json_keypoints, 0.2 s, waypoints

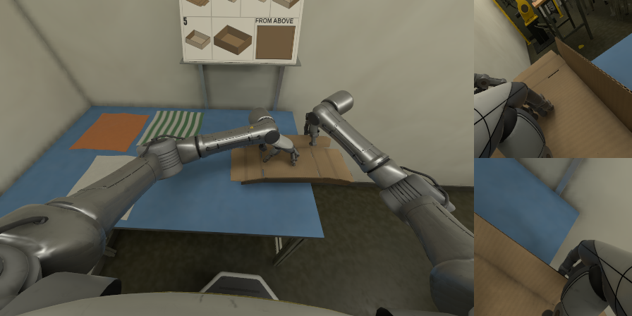R 731 -270 847, -26 -3 -97, 96 7 -26, 28, tips 15 21 122, 16 84 124, 6 47 81, -11 43 72. L 620 -136 821, 0 4 -100, -9 100 4, 104, tips 9 10 133, 25 -113 135, 7 -112 136, -11 -113 132. Base. Head 5 50. Camera 133 6 1414, 64 6 -77, 9 -100 0
{"right": {"points": [762.1, -266.5, 963.0, 707.7, -271.3, 853.5, 754.2, -268.0, 840.9], "thumb": [14.8, 20.9, 122.2], "index": [16.0, 83.8, 124.2], "middle": [6.5, 47.1, 80.5], "ring": [-10.9, 43.5, 71.6]}, "left": {"points": [619.8, -140.8, 941.1, 614.6, -74.7, 823.5, 625.8, -197.8, 818.8], "thumb": [8.7, 10.2, 133.0], "index": [25.0, -112.7, 134.8], "middle": [6.9, -112.1, 135.8], "ring": [-11.4, -113.1, 131.6]}, "base": [0.0, 0.0, 0.000], "head": [0.086, 0.871]}

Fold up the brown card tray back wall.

{"right": {"points": [743.7, -266.8, 968.8, 701.5, -269.9, 855.3, 733.5, -267.3, 848.1], "thumb": [15.1, 21.3, 122.3], "index": [18.0, 72.8, 121.3], "middle": [6.9, 47.0, 80.3], "ring": [-10.9, 43.4, 71.2]}, "left": {"points": [620.1, -143.2, 934.2, 613.8, -73.7, 818.7, 625.1, -196.6, 810.4], "thumb": [9.0, 10.1, 132.7], "index": [25.0, -112.9, 134.4], "middle": [5.8, -117.1, 135.8], "ring": [-11.3, -113.3, 131.6]}, "base": [0.1, 0.0, 0.000]}
